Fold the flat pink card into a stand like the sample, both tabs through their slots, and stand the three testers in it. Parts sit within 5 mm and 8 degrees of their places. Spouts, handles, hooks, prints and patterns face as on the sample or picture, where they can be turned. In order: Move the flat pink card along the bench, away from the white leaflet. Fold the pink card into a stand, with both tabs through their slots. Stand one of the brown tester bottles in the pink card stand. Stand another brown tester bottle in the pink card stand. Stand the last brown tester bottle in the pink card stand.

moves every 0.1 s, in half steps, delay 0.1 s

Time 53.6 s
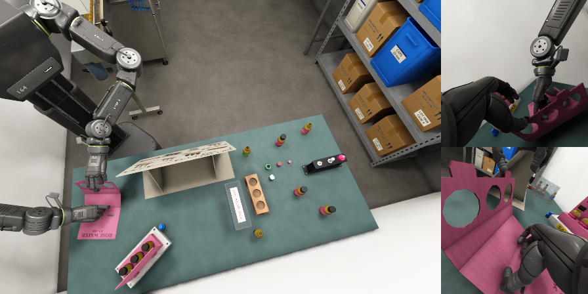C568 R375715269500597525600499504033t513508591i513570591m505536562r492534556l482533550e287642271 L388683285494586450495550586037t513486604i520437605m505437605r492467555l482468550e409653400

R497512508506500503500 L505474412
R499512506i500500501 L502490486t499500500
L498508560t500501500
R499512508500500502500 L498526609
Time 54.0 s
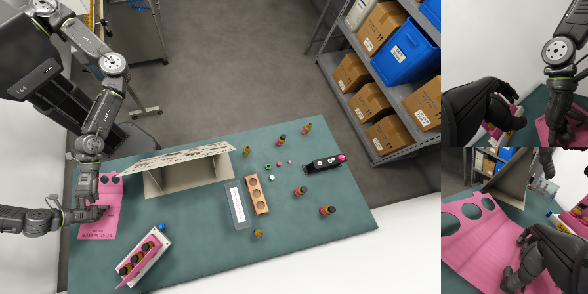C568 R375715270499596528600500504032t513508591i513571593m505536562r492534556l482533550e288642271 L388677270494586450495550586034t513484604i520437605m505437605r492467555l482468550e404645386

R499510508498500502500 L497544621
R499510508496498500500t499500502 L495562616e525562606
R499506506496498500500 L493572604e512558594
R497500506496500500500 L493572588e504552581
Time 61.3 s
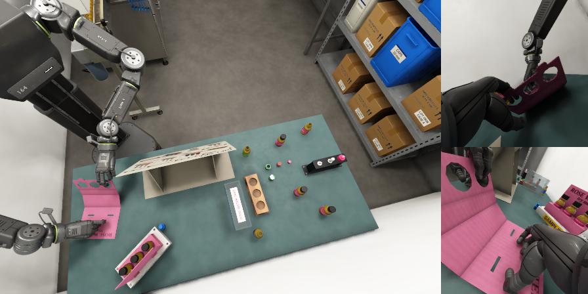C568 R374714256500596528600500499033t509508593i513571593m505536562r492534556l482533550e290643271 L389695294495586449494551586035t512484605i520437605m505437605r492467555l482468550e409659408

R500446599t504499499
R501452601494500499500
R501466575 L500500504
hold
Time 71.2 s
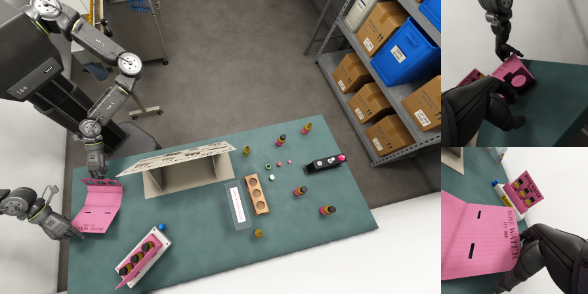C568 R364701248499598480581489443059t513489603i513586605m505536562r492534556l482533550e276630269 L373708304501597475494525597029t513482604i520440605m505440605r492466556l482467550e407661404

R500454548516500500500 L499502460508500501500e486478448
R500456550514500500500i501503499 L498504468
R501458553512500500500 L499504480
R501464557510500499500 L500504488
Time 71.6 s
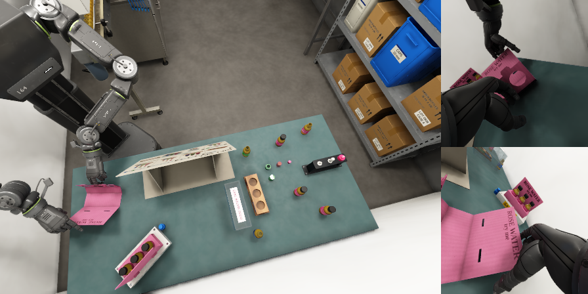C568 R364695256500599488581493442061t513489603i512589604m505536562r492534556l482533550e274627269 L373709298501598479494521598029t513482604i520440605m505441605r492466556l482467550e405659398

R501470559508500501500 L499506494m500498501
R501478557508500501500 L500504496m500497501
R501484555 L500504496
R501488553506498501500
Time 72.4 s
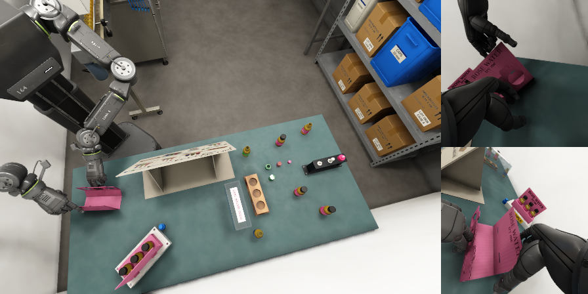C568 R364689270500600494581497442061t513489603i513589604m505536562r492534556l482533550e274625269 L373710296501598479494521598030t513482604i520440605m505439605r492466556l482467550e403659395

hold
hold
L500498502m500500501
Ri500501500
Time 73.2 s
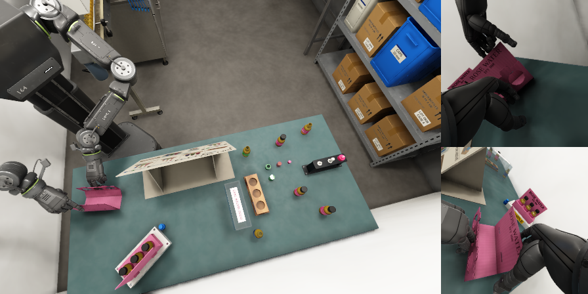C568 R365689271500600495581497442061t513489603i513590604m505536562r492534556l482533550e274625269 L373710296501598479494521598030t513482604i520440605m505438606r492466556l482467550e403659395

R500510484500490500500i500499500 Lm500501499
R500510484500488500500 L498496504
R501508488m500500501 L489486507490500499500
R499506494500494500500 L481472510478500497500
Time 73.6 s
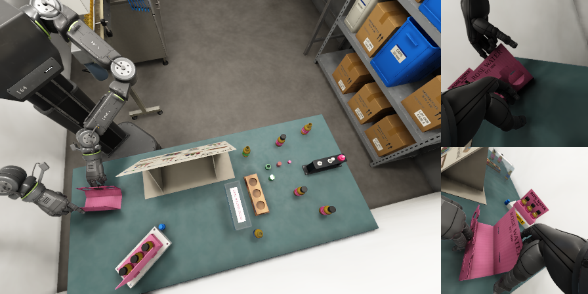C568 R365690269500600495584497446060t513489603i513589604m505536561r492534556l482533550e273625269 L373710296501598479494521598030t513482604i520440605m505439605r492466556l482467550e403659395

L474460511468500496500
L473454507464500497500
L480458485470500498500
Rm500501502 L489468460480500499500
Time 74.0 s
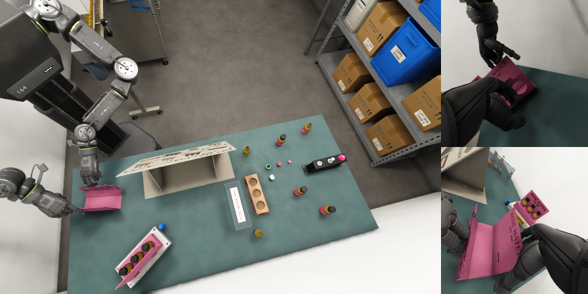C568 R365690268501600495585496448061t513489603i513589603m505536561r492534556l482533550e273625269 L370704296502594465495535593030t513482604i520440605m505440605r492466556l482467550e403663400

L498482439
L503494430494500499500e475488444
Rm500501502 L503506432e473488444
Ri501498500 L503514442m500499501
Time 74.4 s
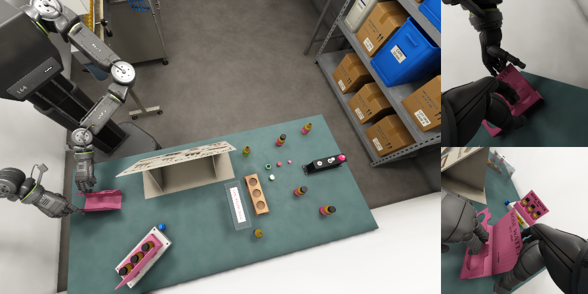C568 R365690268501600495585496448061t513489603i513589603m505537562r492534556l482533550e273625269 L369701287502591459495541591029t513482604i520440605m505440605r492466556l482467550e400664396

Ri501497501m499500503 L501512460m500498501
Ri501496501
Ri501496501
Ri500495502 Lm501497501
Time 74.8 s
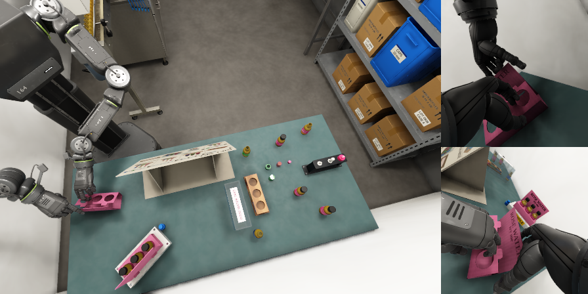C568 R365690268501600495585496448059t513489603i513587604m505536562r492534556l482533550e273626269 L369703281503591458495542591029t513482604i520440605m505441605r492466556l482467550e396663390

Ri500494502 Lm501496501
Ri500494502
Ri501493501
Ri501494501
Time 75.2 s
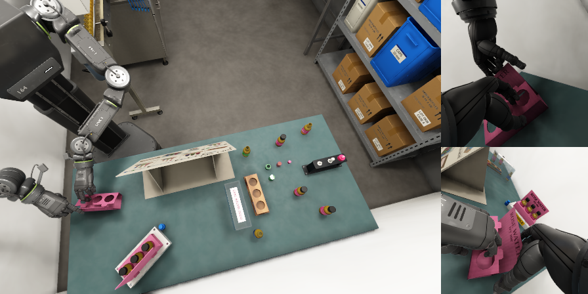C568 R365690268501600495585496448058t513489603i512584605m505536562r492534556l482533550e273626269 L369703281503591458495542591030t513482604i520440605m506440605r492466556l482467550e396663389

Ri501494501m500502503 Lm500497501
hold
Ri501495501m501502503
Ri501494502
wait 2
Lm499498501
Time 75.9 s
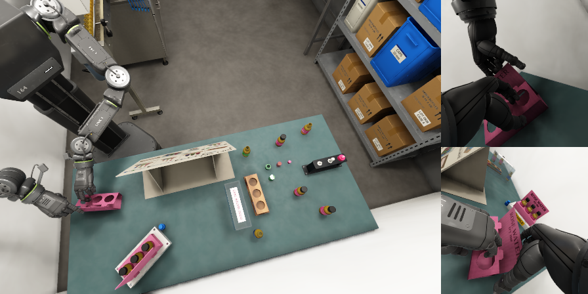C568 R365690268501600495585496448056t513489603i513580606m506537562r492534556l482533550e273626269 L369703281503591458495542591030t513482604i520440605m506439605r492466556l482467550e396663389

hold
Ri502497500
hold
Ri502498500
hold
Lm500499500
Ri501499501m499500503
Lm501500500
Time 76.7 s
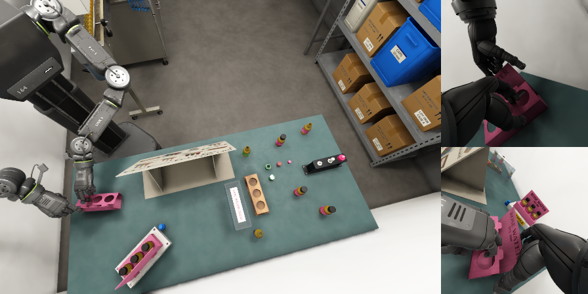C568 R365690268501600495585496448056t513489603i514579606m506537562r492534556l482533550e273626269 L369703281503591458495542591030t513482604i520440605m505438606r492466556l482467550e396663389

hold
Ri500497500
Ri500498500 L500500502
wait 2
Rm500500502
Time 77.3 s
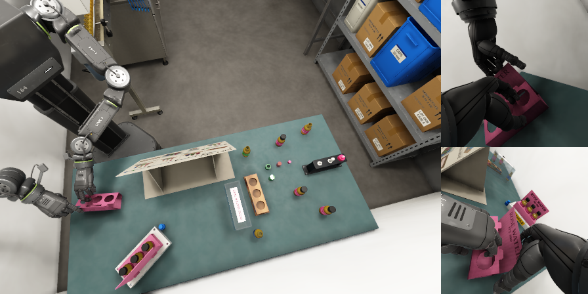C568 R365690268501600495585496448056t513489603i513579606m505536562r492534556l482533550e273626269 L369703281503591458495542591030t513482604i520440605m506439605r492466556l482467550e396663389

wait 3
Lm500500501
Rm501501502
Lm500501500
hold
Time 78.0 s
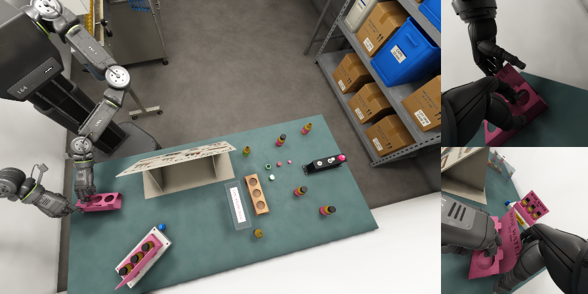C568 R365690268501600495585496448056t513489603i513579606m505536562r492534556l482533550e273626269 L369703281503591458495542591030t513482604i520440605m506439606r492466556l482467550e396663389

hold
Ri500500501
hold
Lm499500500
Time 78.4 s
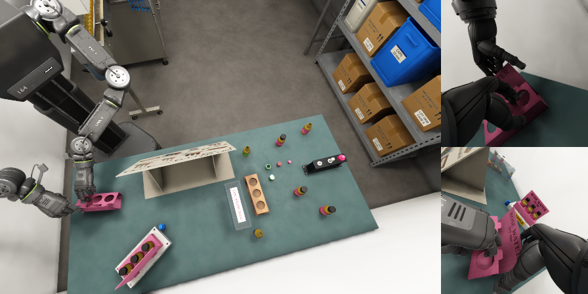C568 R365690268501600495585497448056t513489603i513580606m506537562r492534556l482533550e273626269 L369703281503591458495542591030t513482604i520440605m506440605r492466556l482467550e396663389

Ri501497500
Ri501498500m499500502
Ri501500499
Ri501503499 Lm500499501
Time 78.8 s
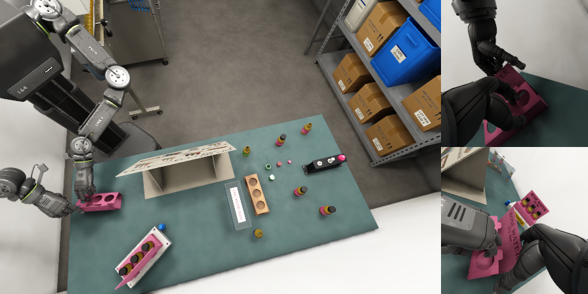C568 R365690268501600495585496448056t513489603i513581606m505536562r492534556l482533550e273626269 L369703281503591458495542591030t513482604i520440605m505440605r492466556l482467550e396663389

Ri501504498
Ri501506498
Ri501506498m500500503
Ri501507497 Lm501499500
Ri501507497
Ri500507497
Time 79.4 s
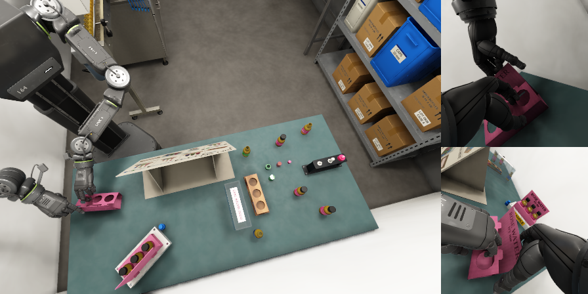C568 R365690268501600495585497448058t513490603i513585605m505536562r492534556l482533550e273626269 L369703281503591458495542591030t513482604i520440605m505440605r492466556l482467550e396663389

Ri500507497
Ri500504498 Lm500498501
Ri500502499
hold
Rm500501502
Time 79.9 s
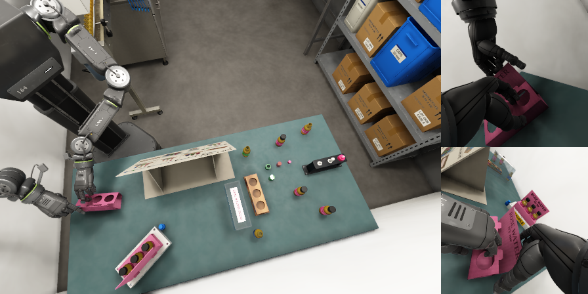C568 R365690268501600495585497448059t513490603i513587605m505536562r492534556l482533550e273626269 L369703281503591458495542591030t513482604i520440605m505439605r492466556l482467550e396663389

hold
hold
Ri499503499
hold
Rm500500503
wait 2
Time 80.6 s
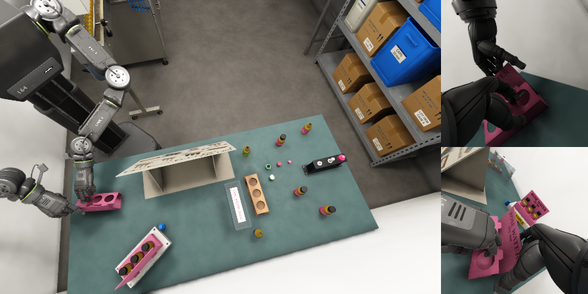C568 R365690268501600495585497448060t513490603i513589604m505537562r492534556l482533550e273626269 L369703281503591458495542591030t513482604i520440605m505439605r492466556l482467550e396663389

R501506494 L500504498t500496500i500503500m500504500
R500506486 L501510494t500495500i500504500m500505500
R500506486 L501516492t500499500i499500500m500501500
R499506490 L501518494t501489497i499505499m500506498r500500499l501500499
Lt502475491i499512496m499512495r500500497l501500498
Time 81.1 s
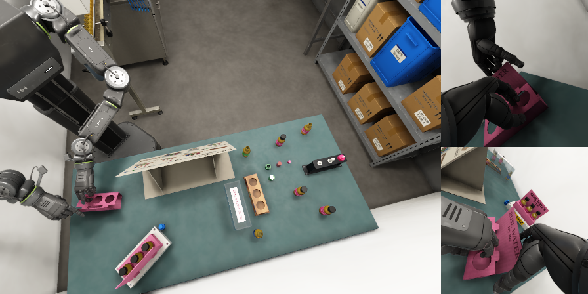C568 R365690266501600495585497448061t513490603i513589604m505536562r492534556l482533550e273626269 L369704280503591458495542591024t513479604i520442605m505442605r492466556l482467550e395664389

L500510500t504466484i498518494m499518493
Lt503476490i499511497m499513495l500500498
Lt503484493i499504499m500507497r500500498l500500498
R500506500 Lt499519507i502491504m501489505r500500502l500500502
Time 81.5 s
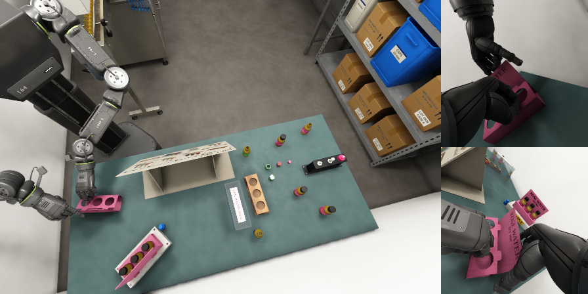C568 R365690266501600495585497448061t513490603i513589604m505536562r492534556l482533550e273626269 L369705280503591458495542590000t514458598i519453602m504455600r492467553l482467548e395664389

Rm500500502 Li502489504r500500502l500500501
Li502487504l500500502
Li502486504r500500501l500500501
Li502488503m500497502
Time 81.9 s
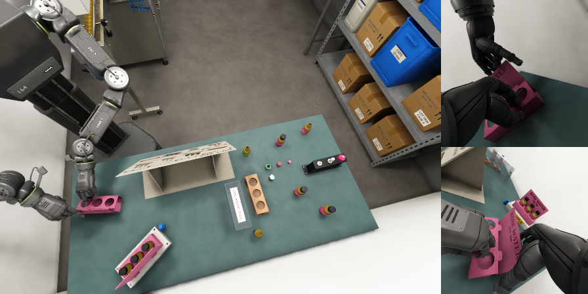C568 R365690266501600495585497448060t513490603i513589604m505536562r492534556l482533550e273626269 L369705280503591458495542590016t513475604i519448604m505446604r492467554l482467549e395664389

R500500500500500500500 L500500500500500500500i502488502m500497501
Li500498500
Li499505499m500496502
hold
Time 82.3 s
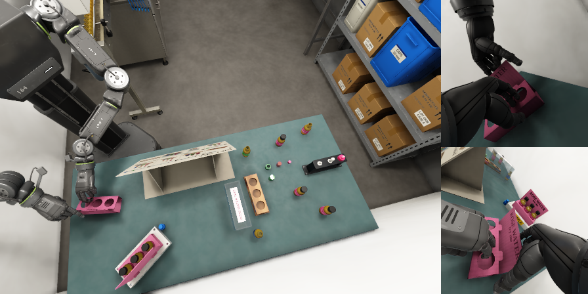C568 R365690265501600495585496448060t513490603i513589604m505536563r492534556l482533550e273626269 L369705280503591458495542590023t513477604i521438606m505445604r492467555l482467550e395664389

Li499505499
hold
hold
Rm499501501 Lm500497502
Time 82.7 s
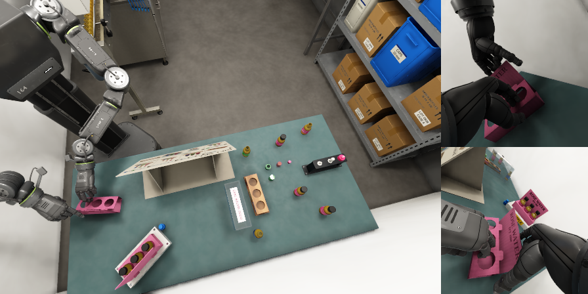C568 R365689265501600495585496448060t513490603i513589604m505536563r492534556l482533550e273626269 L369705280503591458495542590020t513477604i520444605m505445605r492467555l482467550e395664389

R500502504
R500506504500500502500 L500506502
R500508504m500501500 L500508500m501496502
R500508504
Rm500500501
R500508502 L500508500
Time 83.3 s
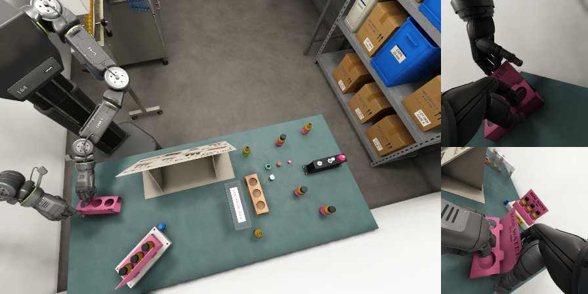C568 R365690266501600494585497448061t513490603i513589604m505537562r492534556l482533550e273626269 L369705280503590457495543590020t513477604i520445605m505445605r492467555l482467550e395664389

L500508500502500502500
hold
Rm501500502
Rm501500503 Lm500496502
L500506500
Rm500499503 L500502502
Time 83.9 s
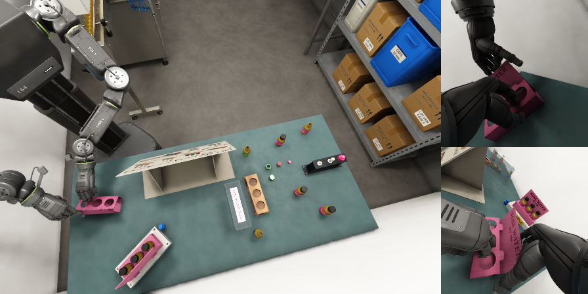C568 R365690266501600494585496448061t513490603i513589604m506537562r492534556l482533550e273626269 L369705280503590457495543590020t513477604i520445605m505444605r492467555l482467550e395665389

L500500504m500496502
R498510502 L501496504
R498510502 L501494506
hold
hold
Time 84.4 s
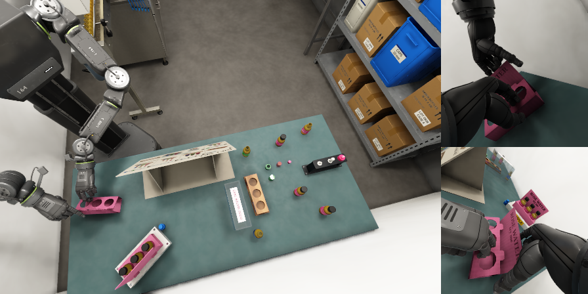C568 R365690266501600494585496448060t513490603i513589604m506536561r492534556l482533550e273626269 L369705280502591458495542590021t513477604i520445605m505443606r492467555l482467550e395664389

Rm499501504 Lm500498501
L500500500
Lm500499500
L500500500
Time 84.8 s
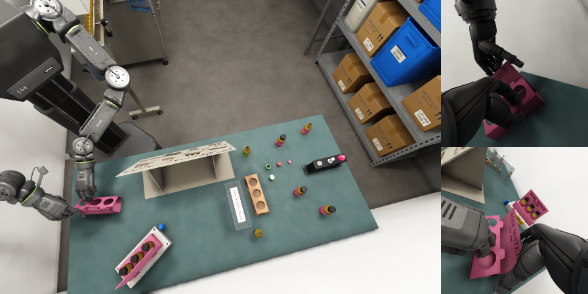C568 R365690266501600494585496448060t513490603i513589604m505536562r492534556l482533550e273626269 L369704281502591458495542591021t513477604i520445605m505443606r492467555l482467550e396664389

L500498500t500504500i500495500m500495500
R498510500 L502496500t500509500i500490500m500489500
R498510498 L502492498i500490500m500487500
R499510496 L502490498i500494500m500488500
